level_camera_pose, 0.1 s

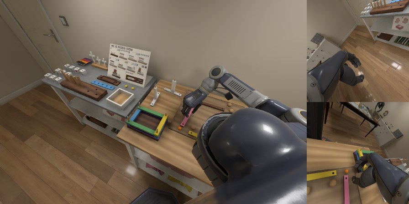R 202 497 393, -1 100 1, -91 0 -42, 29, tips 15 25 124, 24 69 125, 7 69 125, -10 41 66, -21 39 59. L -538 401 -20, 0 100 0, 70 0 -72, 32, tips 15 -23 124, 23 -70 125, 7 -70 125, -10 -40 66, -22 -39 59. Base. Head -34 46. Camera 652, 0 72 69, 100 0 0
R551624348499600501409500458029t500500500i500500500m500500500r500500500l500500500 L365600245500600500570500428032t500500500i500500500m500500500r500500500l500500500 B500500500 E500500

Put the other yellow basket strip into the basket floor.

R562629342500600500427500432029 Ll501500499
